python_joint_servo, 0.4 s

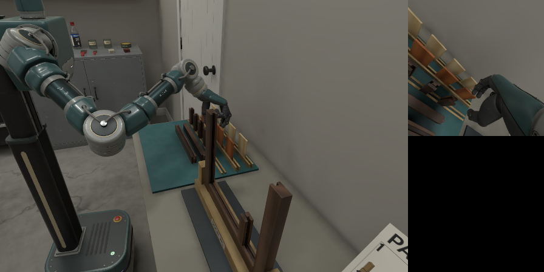R joints 50 38 -46 100 29 -84 27, 623 -185 161, 4 -26 -97, 99 15 0, 33, tips 15 22 124, 24 71 125, 6 71 125, -10 40 66, -22 39 59. Torso joints 746. Base. Camera 425 -944 571, 17 85 -51, 98 -19 1
arm.servo_j([0.871, 0.667, -0.802, 1.743, 0.513, -1.474, 0.466])
arm.gripper.move(0.033)
arm.move_thumb(0.015, 0.022, 0.124)
arm.move_index(0.024, 0.071, 0.125)
arm.move_middle(0.006, 0.071, 0.125)
arm.move_ring(-0.010, 0.040, 0.066)
arm.move_little(-0.022, 0.039, 0.059)
torso.move(0.746)
base.move(0.000, 0.000, 0.000)

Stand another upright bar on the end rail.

arm.servo_j([0.823, 0.628, -0.857, 1.730, 0.436, -1.437, 0.535])
arm.gripper.move(0.034)
arm.move_thumb(0.015, 0.023, 0.124)
arm.move_index(0.024, 0.070, 0.125)
arm.move_middle(0.006, 0.070, 0.125)
arm.move_ring(-0.010, 0.040, 0.065)
arm.move_little(-0.021, 0.038, 0.059)
